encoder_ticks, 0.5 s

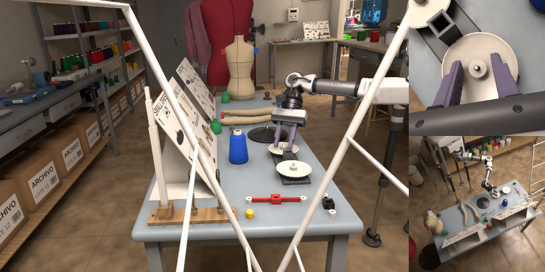R joints -48 81 92 104 137 97 -99, 833 53 45, 44 43 -79, 70 -71 1, 36. Torso joints 602. Base. Camera 1300 855 467, -22 -90 -38, -96 27 -8
1506,2966,3090,3230,3607,3148,926,36,602,0,0,2048

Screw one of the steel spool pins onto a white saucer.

1495,3015,3068,3271,3530,3168,915,40,602,0,0,2048
